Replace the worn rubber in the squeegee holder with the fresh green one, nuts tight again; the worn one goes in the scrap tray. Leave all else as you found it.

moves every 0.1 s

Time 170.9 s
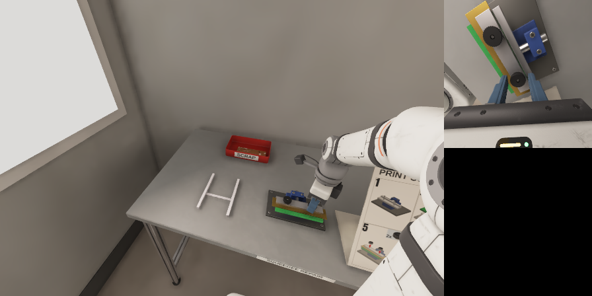C537 R576628341500600500562500578037e550520267

hold
R500501500
hold
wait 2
R500499500500501500479
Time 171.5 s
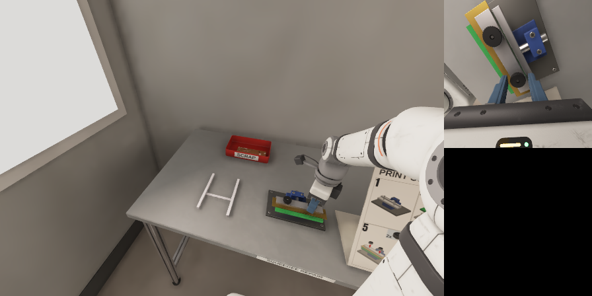C537 R576629341500600500562500578037e550520267

R500499500500504500500
R500500500500519500500
R500500499500535500500
R500500500500544500500
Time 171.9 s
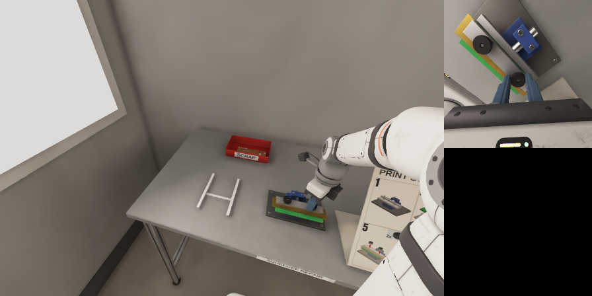C537 R576629340500600500584500554026e550520267

R500500500500546500500
R500500500500547500500
R500500500500547500500
R500500500500547500500
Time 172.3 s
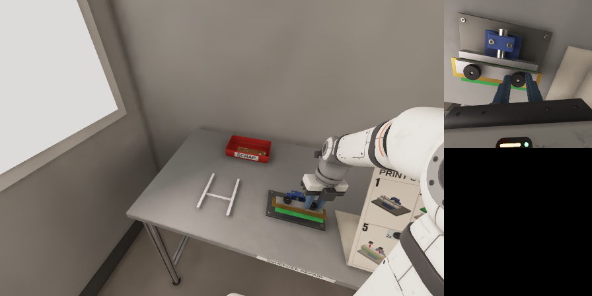C537 R576629341500600500600500490026e550520267

R501500500499547500500
R501500500499548500500
R501500500499547500500
R501500500500540499500
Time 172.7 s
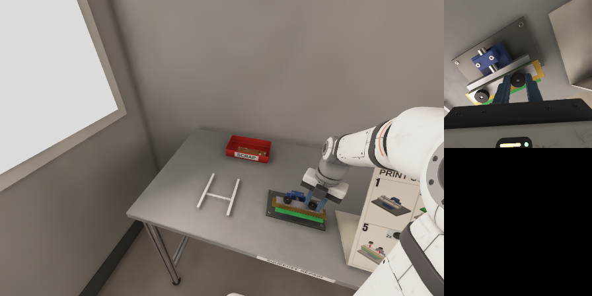C537 R576629341500600500573500431026e550520267

R501500500500532499500
R501500500500519500500
hold
hold
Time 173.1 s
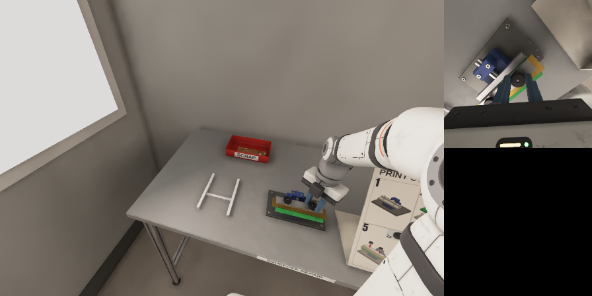C537 R576629341500600501555501416026e550520267

R501500500499514500500
R501500500499528500500
R501500500499536499500
R501500500499536499500
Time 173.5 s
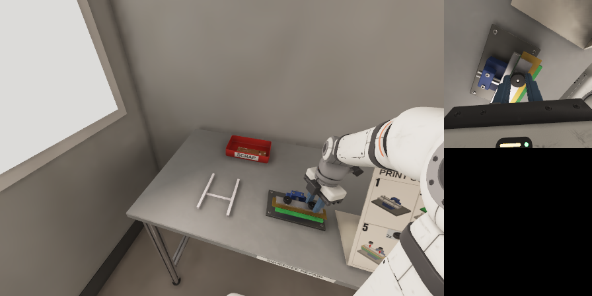C537 R576629341500600500520500402026e550520267

R501500499499534499500
R501500499499529500500
R501500499499518500500
hold
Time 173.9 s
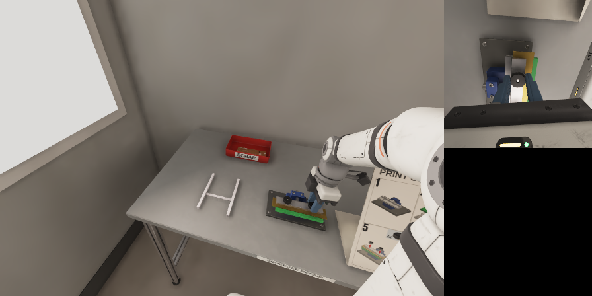C537 R576629341500600501486501401026e550520267

hold
hold
R501500499499512500500
R501500499499524500500
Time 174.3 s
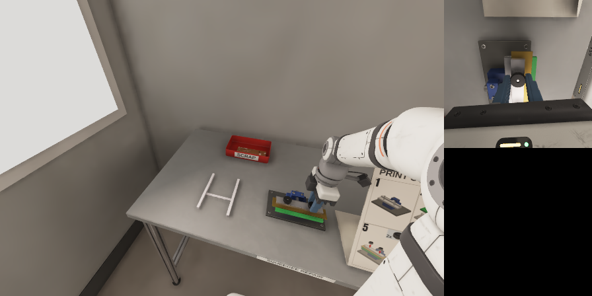C537 R576629341500600501475501403026e550520267

R501500499499531500500
R501500499499531500500
R501500499499531500500
R501500499499529500500
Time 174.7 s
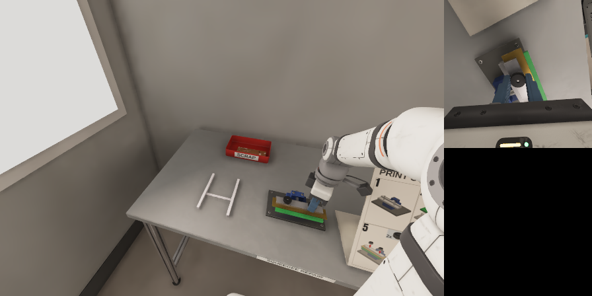C537 R576629341500600501442500419026e550520267

R501500499499519500500
hold
hold
hold
R500500500500502500514
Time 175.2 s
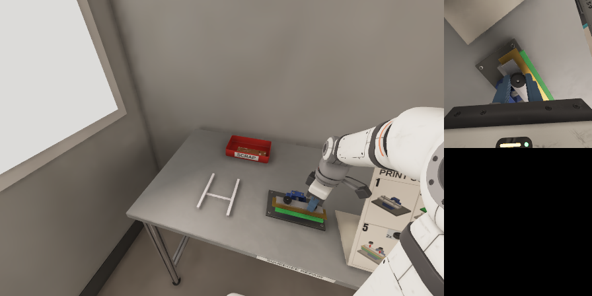C537 R576629341500600500430500429026e550520267

hold
hold
hold
hold
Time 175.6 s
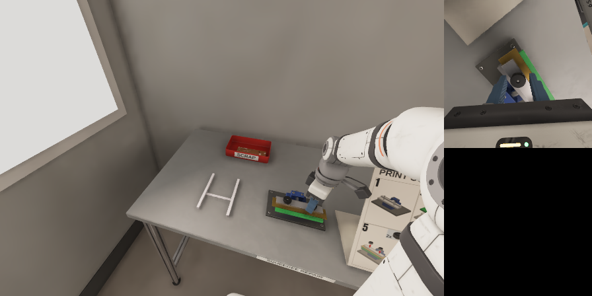C537 R576629341500600500429500430040e550520267

hold
R500496500
R500488500
R500476499501500499540
R500465498502500499540
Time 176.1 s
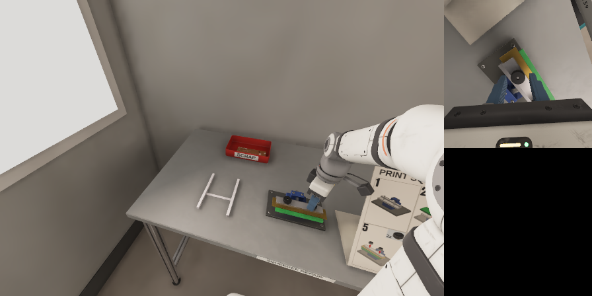C537 R576624340500600501429501430040e549520264

R498457495506500498540
R497453491511500496540
R496454488513500495540
R496458488513500495540
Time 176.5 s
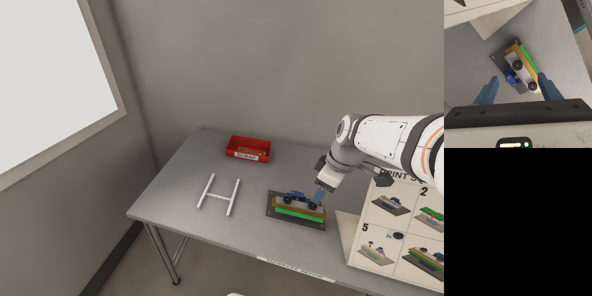C537 R575606337505599514429513431075e543519246

R497467492511500496535
R497476494508500497500
R498485496505500498500
hold
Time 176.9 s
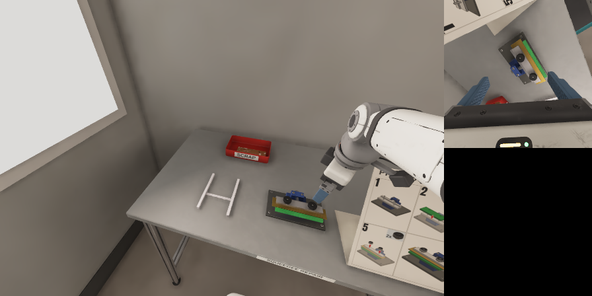C537 R574595334509596526430525433110e538521233

hold
hold
hold
hold
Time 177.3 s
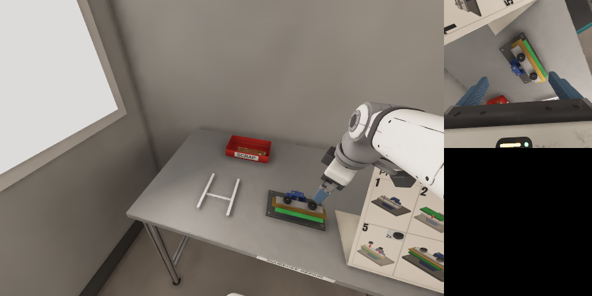C537 R574595334510596526430525433110e538522233

hold
hold
hold
hold
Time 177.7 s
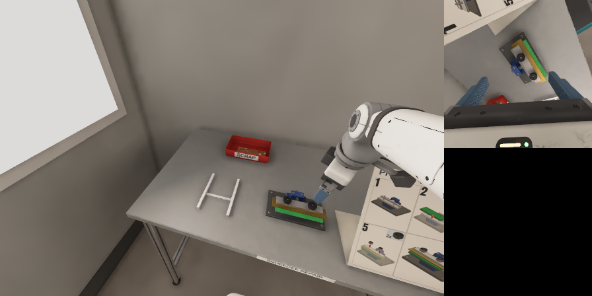C537 R574595334510596526430525433110e538522233

hold
hold
hold
hold
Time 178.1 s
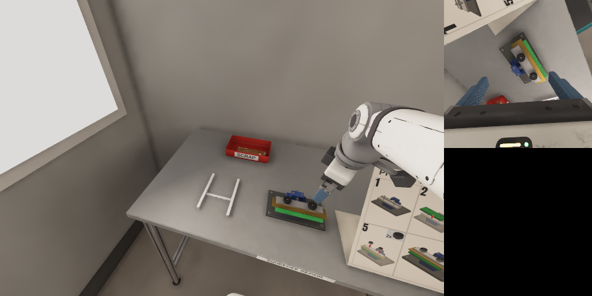C537 R574595334510596526430525433110e538522233

done
